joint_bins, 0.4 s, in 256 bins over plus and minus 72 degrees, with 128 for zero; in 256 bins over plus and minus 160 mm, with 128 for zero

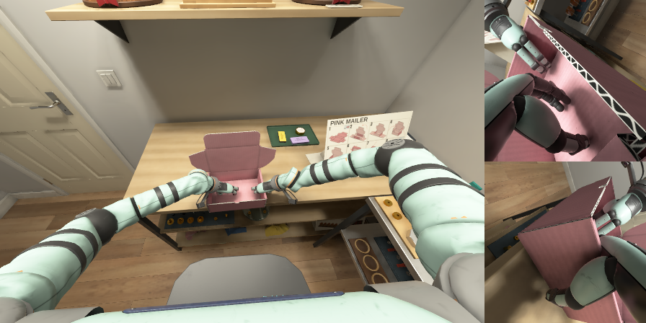R joints 68 44 -112 88 0 -3 43, 442 -115 21, 40 0 -92, -3 100 -1, 25, tips 12 20 105, 17 58 105, 3 58 105. L joints 39 30 -63 82 73 -44 -33, 440 42 17, 28 1 -96, -5 100 0, 47, tips 12 -10 104, 18 -69 106, 3 -69 105. Torso joints 400. Base. Head -4 49. Camera 72 -2 678, 64 -4 -77, -6 -100 0

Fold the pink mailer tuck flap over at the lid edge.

143 143 122 158 138 116 133 89 129 127 128 128 130 128 128 130 128 128 128 128 128 128 128 128 146 128 128 128 127 129 128 128 128 128 128 128 128 128 128 128
